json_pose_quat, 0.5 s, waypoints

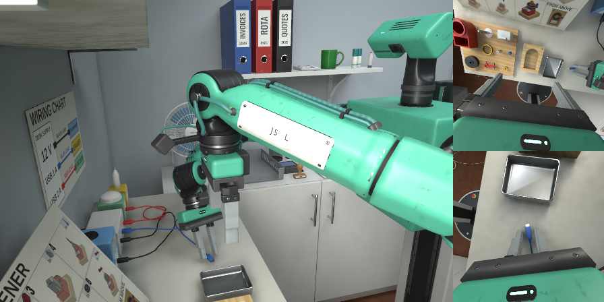R 612 -34 21, -14 41 -90, 95 33 1, 25. L 622 213 257, 0 0 -100, 0 -100 0, 110. Base. Camera 720 684 523, -21 -93 -29, -97 23 -3
{"right": {"position": [0.612, -0.034, 0.021], "rotation": [0.179, -0.565, -0.795, -0.131], "gripper": 0.025}, "left": {"position": [0.622, 0.213, 0.257], "rotation": [0.000, 1.000, 0.001, -0.001], "gripper": 0.110}, "base": [0.000, 0.000, 0.000]}

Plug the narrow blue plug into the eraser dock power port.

{"right": {"position": [0.614, -0.034, 0.015]}, "left": {"rotation": [-0.001, 1.000, 0.001, -0.001]}}
